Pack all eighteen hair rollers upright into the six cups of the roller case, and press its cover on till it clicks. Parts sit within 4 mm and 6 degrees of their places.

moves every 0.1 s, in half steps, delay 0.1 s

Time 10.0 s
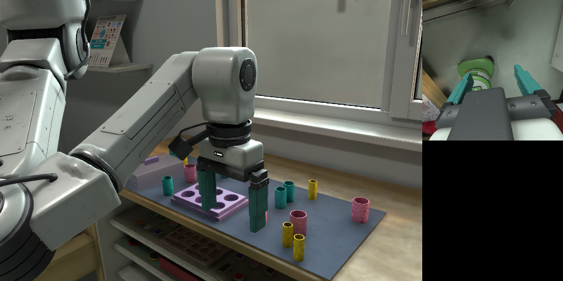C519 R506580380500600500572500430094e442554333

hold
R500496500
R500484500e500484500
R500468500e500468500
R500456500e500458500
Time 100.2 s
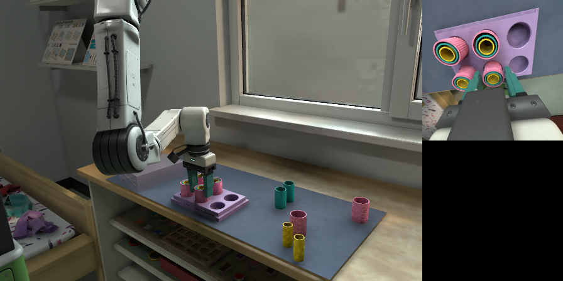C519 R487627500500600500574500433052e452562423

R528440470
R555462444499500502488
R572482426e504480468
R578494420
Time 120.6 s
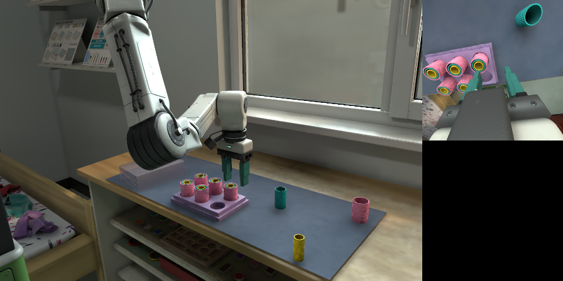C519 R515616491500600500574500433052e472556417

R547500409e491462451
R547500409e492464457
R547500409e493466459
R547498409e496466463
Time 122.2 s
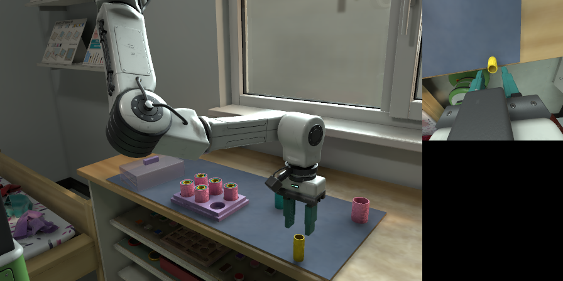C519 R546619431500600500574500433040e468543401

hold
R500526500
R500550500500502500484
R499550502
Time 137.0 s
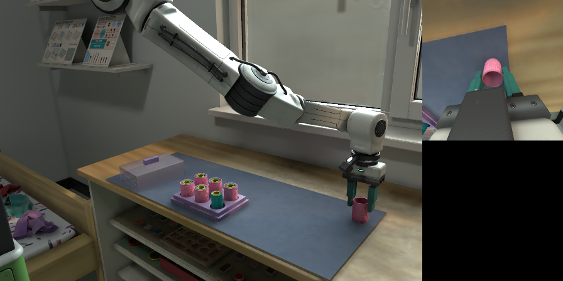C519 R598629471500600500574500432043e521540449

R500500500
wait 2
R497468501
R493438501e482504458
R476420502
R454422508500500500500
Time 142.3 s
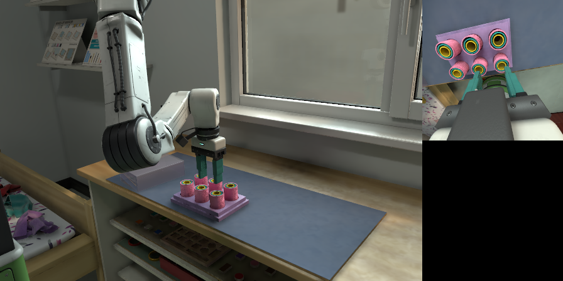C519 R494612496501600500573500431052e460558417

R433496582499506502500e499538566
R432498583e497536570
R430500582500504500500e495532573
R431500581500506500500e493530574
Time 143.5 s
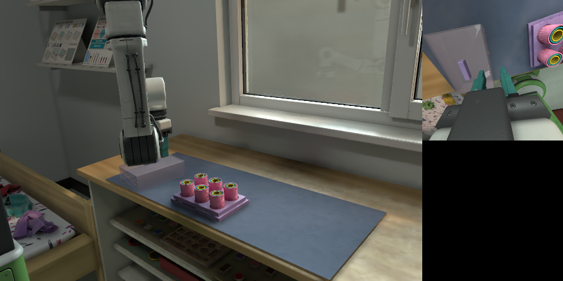C519 R448611550501600499564499423034e451574469

R446506563
R460510546
R479512525500500500500
R493512508
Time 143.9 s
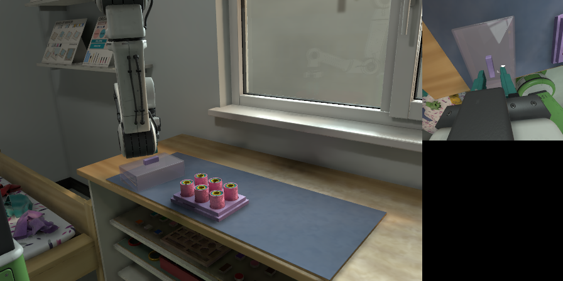C519 R439613561501600500563499422034e448573479

R500508500
hold
hold
hold
hold
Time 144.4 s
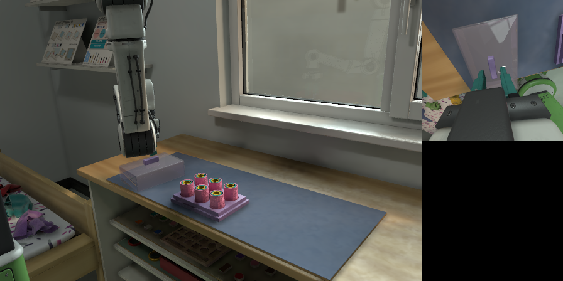C519 R439614561500600500563500422034e448574479

R500522500
R500544500500500500480
R501544498
R500528500
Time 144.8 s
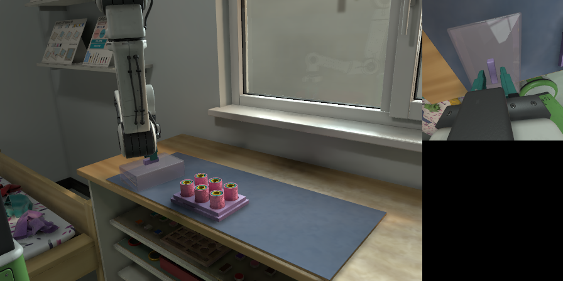C519 R439620561500600500563499422034e448574478

R500514500
hold
hold
R500498500500500500492
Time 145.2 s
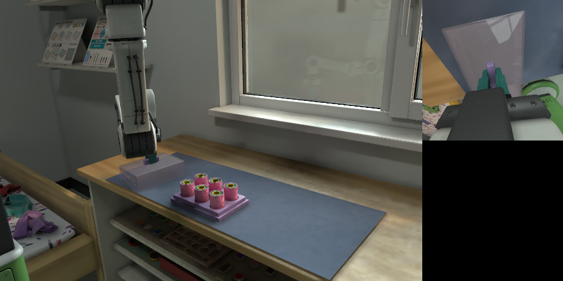C519 R439623561500600500563500422016e448574478

hold
hold
hold
hold
hold
hold
hold
hold
hold
R500498500
hold
hold
hold
R500498500
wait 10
Re492500498
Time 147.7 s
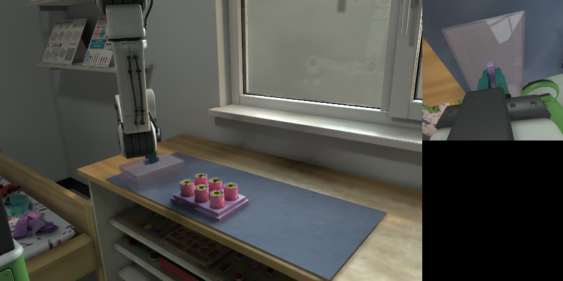C519 R439623561500600500563500422015e448574478

Re489500499
Re485500498
Re476498498
Re458498497
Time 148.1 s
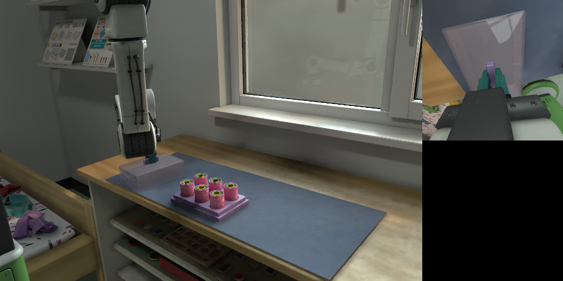C519 R440623561500600500563499422015e448574478

Re434496495
Re411492491
Re392486487
Re382482486
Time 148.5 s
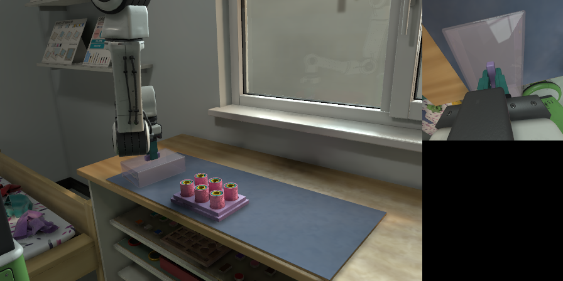C519 R440620565500600503563502422015e444573480

R496520466e382478486
Re396474496
Re421474510
R504498500500502500500e435474518
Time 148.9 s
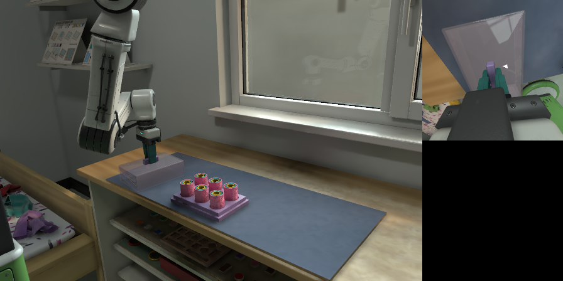C519 R439623561500600500563500423015e423569479

R500498500e436472519
Re440468521
Re442466525
R500484500e456470521
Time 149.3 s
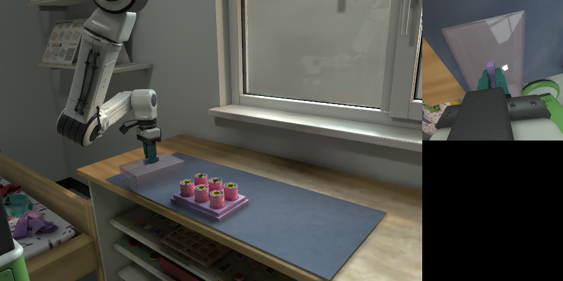C519 R439623561500600500563500422015e410563483

R500462500e473482512
R505444496500510500500
R513434489500526500500
R522436478500536500500e464470514
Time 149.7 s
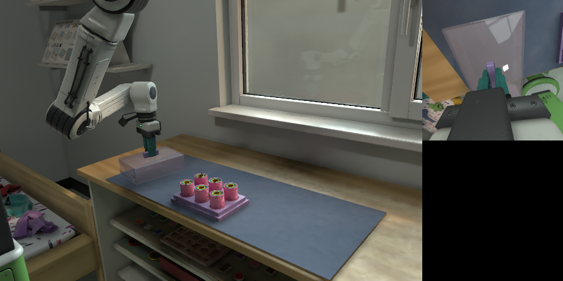C519 R440614560500600500559500419015e402558486

R532444468498538499500e465472513
R540456458498538499500e475480507
R545466452500538500500
R549476450500538500500
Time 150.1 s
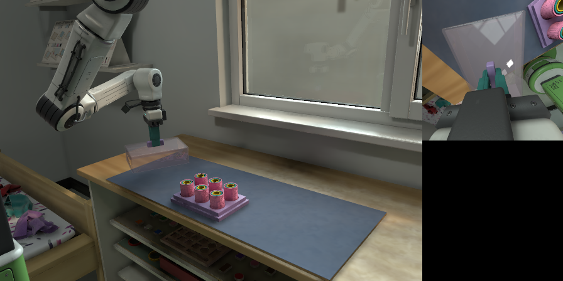C519 R447603553500600500533500406015e396553488

R550484448498538499500
R551490446498536499500
R552494444500538500500
R554496445500538500500e505500512
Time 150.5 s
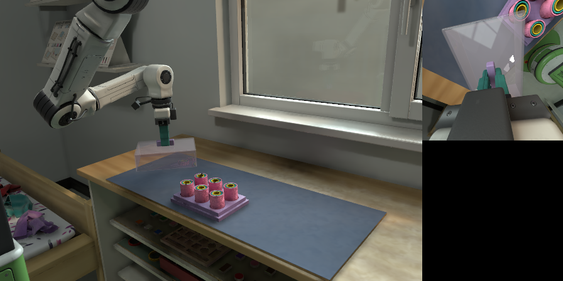C519 R458600541500600500506500400015e394551490

R553498447500538500500e508504514
R553498447498538499500
R551498446498538499500
R552498444500536500500
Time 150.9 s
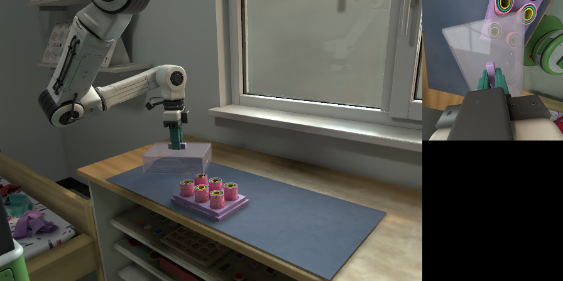C519 R470600530500600500477500403015e395551493

R552500444500538500500e523508524
R553500447500538500500e530512524
R553498447500538500500e533512528
R551498446500538500500e534502545
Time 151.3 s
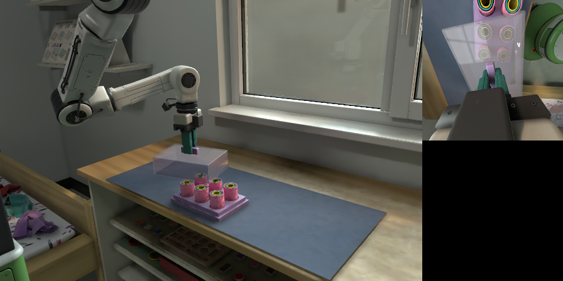C519 R481600518500600500451500413015e400553499

R552500444498538499500e538496558
R545504452498528499500
R534508464
R521512480
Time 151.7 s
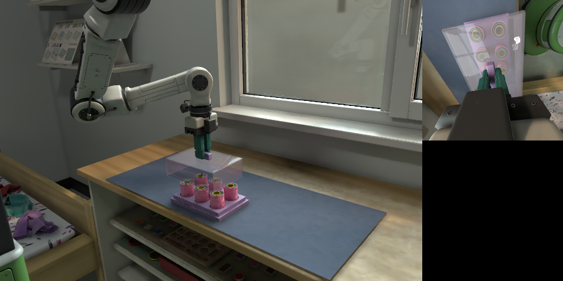C519 R491601508500600500432500427015e408553508

R509512492
R501508498
hold
R500500500
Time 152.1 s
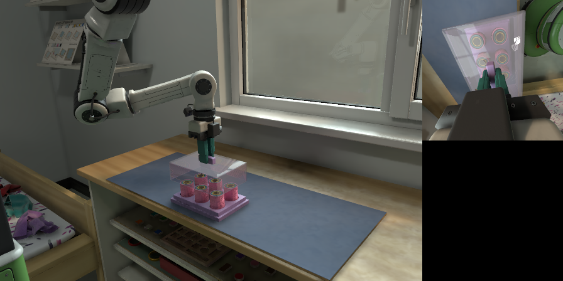C519 R493603506500600500432500426015e410555508

hold
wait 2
R499518502
R499538502
R499550502
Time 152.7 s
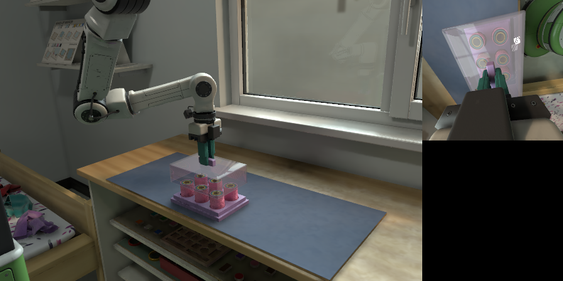C519 R493606506500600500432500426015e410555508

R498548499e497502489
R499538497
R501524498
R500516500
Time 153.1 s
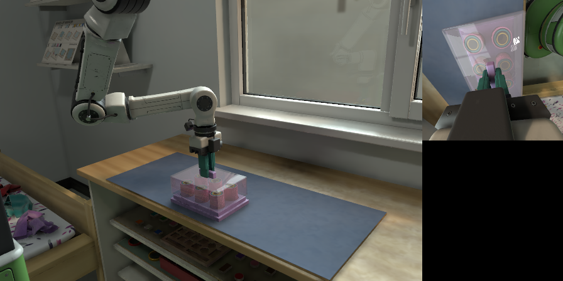C519 R493616506500600500432500426015e410555507

R500512500
R500508500
hold
R500498500
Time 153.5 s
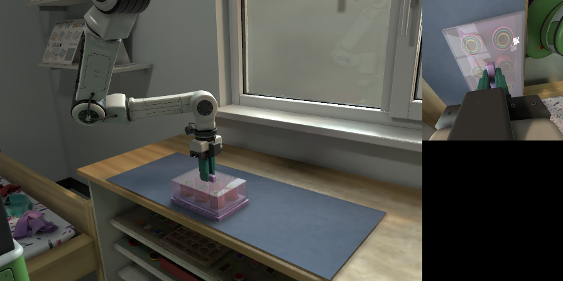C519 R493618506500600500432500426015e410555507

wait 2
R500504500
R500510500
R500510500
R500508500
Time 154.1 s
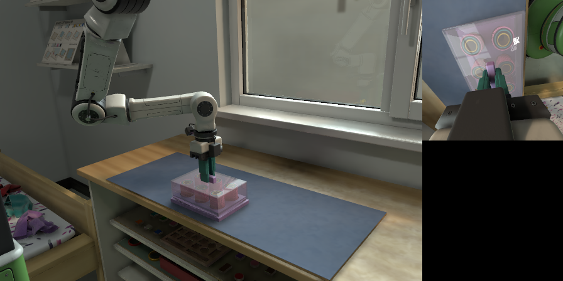C519 R493619506500600500432500426015e410555507

R500512500
R500516500
hold
R500512500
R500504500
R500494500e498502495
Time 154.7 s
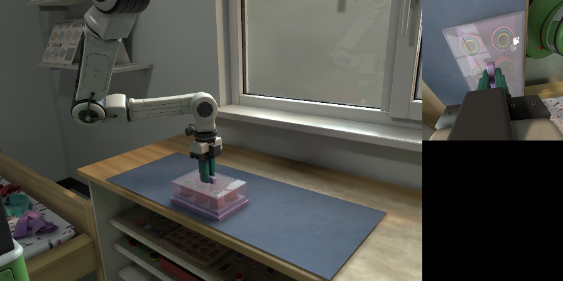C519 R493619506500600500432500426015e410555507

R500492500
hold
hold
R500494500
R500498500500500500513
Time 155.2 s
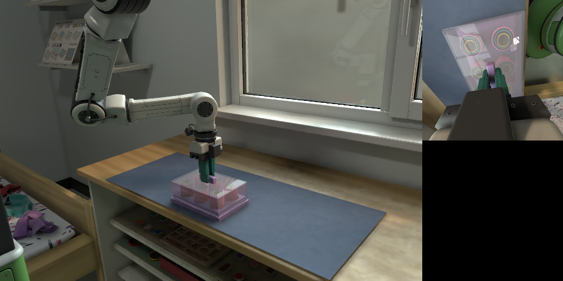C519 R493619506500600500432500426015e410555506

hold
hold
hold
hold
hold
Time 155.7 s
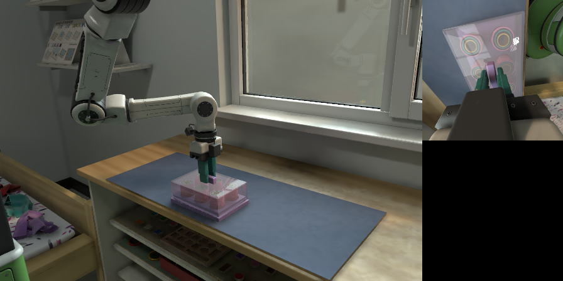C519 R493619506500600500432500426027e410555506

R500494500500500500522
R500466500
R499434502e498496508
R491416508e494492510
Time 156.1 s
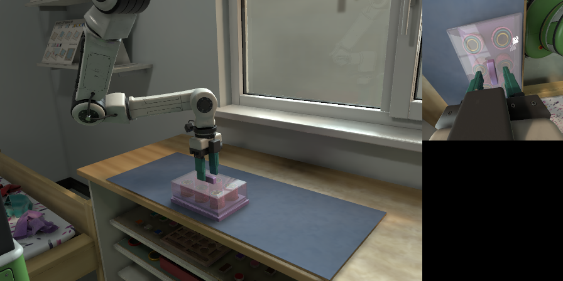C519 R493614506500600500432500426050e410555507

R480414519e487486515
R471426527e478466536
R467444530e470448552
R476466523e478452547
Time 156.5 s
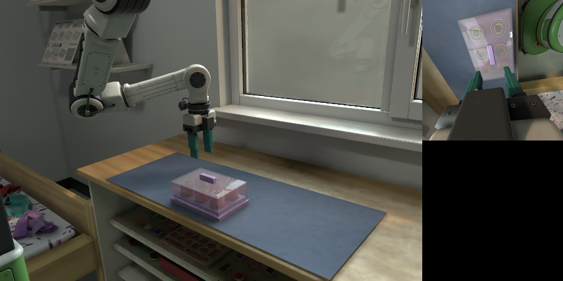C519 R488597510500600500432500426050e407551511

R486484513e488468530
R495494504
hold
hold
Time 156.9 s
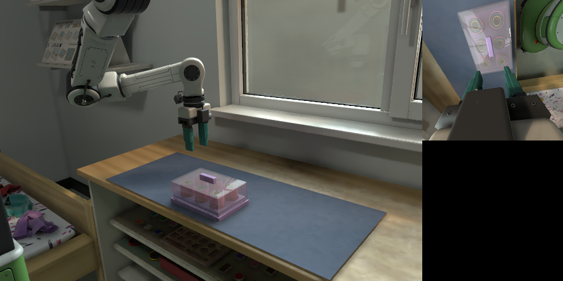C519 R486594513500600500432500426050e403544518

hold
hold
hold
hold
R500502500
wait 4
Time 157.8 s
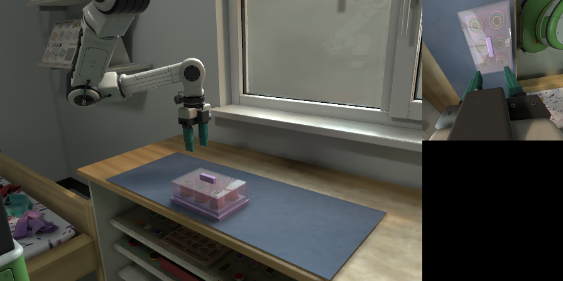C519 R486594513500600500432500426050e403544518

hold
hold
hold
hold
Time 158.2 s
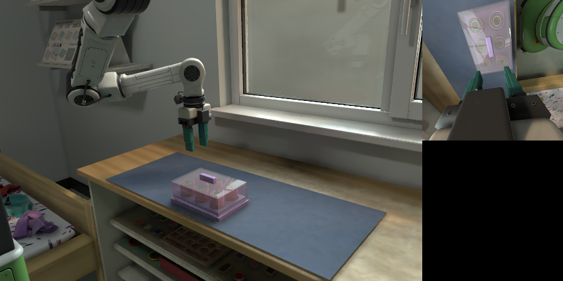C519 R486594513500600500432500426050e403544518

hold
hold
hold
hold
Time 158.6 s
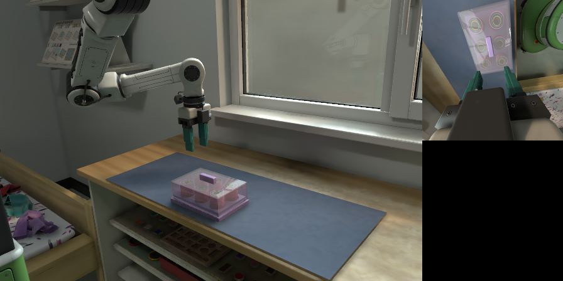C519 R486594513500600500432500426050e403544518

done
